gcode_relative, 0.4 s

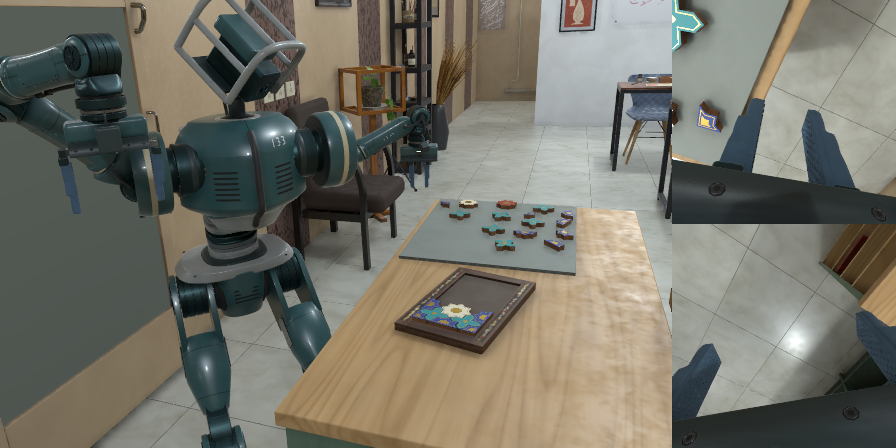R 412 -290 1154, 0 0 -100, 0 100 0, 110. L -176 603 908, 0 2 -100, -55 -84 -1, 32. Base. Camera 1319 -318 1384, -87 37 -32, 40 91 -5

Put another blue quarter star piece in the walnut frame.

M100 (base) -54.2 57.9 -4.1
